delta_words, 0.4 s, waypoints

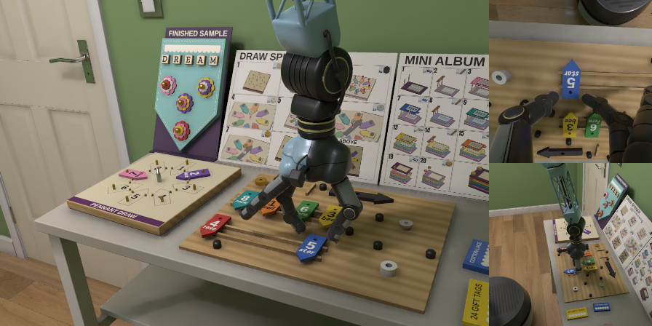R 91 447 718, -2 100 1, -87 -2 49, 41, tips 0 -33 176, 30 125 157, 0 31 178, -30 125 157. Camera 495, -3 40 92, 100 8 0

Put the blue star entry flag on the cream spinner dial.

R down 16 away 1 tipaway 0 close 8t500504499i500497503m500494499r500495504
